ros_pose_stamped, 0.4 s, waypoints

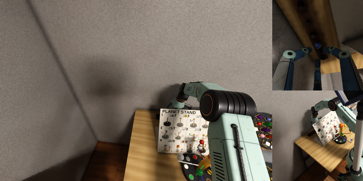R 629 -10 98, 8 13 -99, -64 77 5, 38, tips 0 -27 147, 23 13 146, -23 13 146. Base. Camera 58 221 733, 79 10 -61, 12 -99 0
pose: {position: {x: 0.6292, y: -0.0103, z: 0.0983}, orientation: {x: -0.337, y: 0.938, z: 0.047, w: 0.058}}
gripper: {position: 0.0377}
thumb: {thumb_x: 0.0000, thumb_y: -0.0269, thumb_z: 0.1465}
index: {index_x: 0.0234, index_y: 0.0132, index_z: 0.1463}
middle: {middle_x: -0.0232, middle_y: 0.0133, middle_z: 0.1464}
base: {forward: 0.0000, left: 0.0000, turn_left: 0.000}

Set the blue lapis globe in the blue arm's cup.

pose: {position: {x: 0.6343, y: -0.0004, z: 0.0314}, orientation: {x: -0.345, y: 0.936, z: 0.045, w: 0.062}}
index: {index_x: 0.0235, index_y: 0.0134, index_z: 0.1463}
middle: {middle_x: -0.0233, middle_y: 0.0133, middle_z: 0.1464}
base: {forward: 0.0001, left: 0.0000, turn_left: 0.000}
